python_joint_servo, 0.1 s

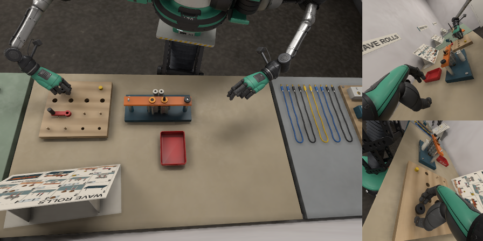R joints 37 82 -53 67 129 -77 -106, 371 -525 47, 0 0 -100, 22 97 0, 43, tips 15 18 124, 24 76 126, 6 76 125, -10 40 66, -21 39 59. L joints 91 114 -109 136 144 -26 -78, 338 243 175, 32 -39 -87, -55 67 -50, 50, tips 15 -14 124, 24 -79 126, 6 -79 126, -10 -41 66, -22 -39 59. Torso joints 319. Base. Camera 827 5 924, -41 3 -91, -13 99 9
right.servo_j([0.652, 1.439, -0.923, 1.173, 2.258, -1.350, -1.847])
right.gripper.move(0.043)
right.move_thumb(0.015, 0.018, 0.124)
right.move_index(0.024, 0.076, 0.126)
right.move_middle(0.006, 0.076, 0.125)
right.move_ring(-0.010, 0.040, 0.066)
right.move_little(-0.021, 0.039, 0.059)
left.servo_j([1.587, 1.991, -1.906, 2.376, 2.506, -0.461, -1.355])
left.gripper.move(0.050)
left.move_thumb(0.015, -0.014, 0.124)
left.move_index(0.024, -0.079, 0.126)
left.move_middle(0.006, -0.079, 0.126)
left.move_ring(-0.010, -0.041, 0.066)
left.move_little(-0.022, -0.039, 0.059)
torso.move(0.319)
base.move(0.000, 0.000, 0.000)

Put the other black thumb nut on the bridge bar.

right.servo_j([0.652, 1.438, -0.923, 1.172, 2.258, -1.350, -1.848])
right.gripper.move(0.032)
right.move_thumb(0.015, 0.023, 0.124)
right.move_index(0.024, 0.070, 0.126)
right.move_middle(0.006, 0.071, 0.125)
right.move_ring(-0.010, 0.041, 0.065)
left.move_index(0.024, -0.080, 0.126)
left.move_little(-0.021, -0.039, 0.059)
